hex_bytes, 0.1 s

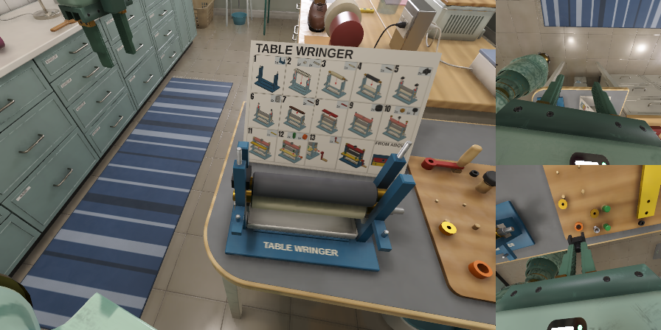R 443 307 158, 1 100 0, 99 -1 -16, 11. L -255 209 477, -1 100 0, 37 0 93, 54. Base. Head 25 49. Camera 496, 0 75 66, 100 0 0

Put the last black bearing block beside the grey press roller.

8397017778117F97EEFFF80080080080080080082E800800800800800
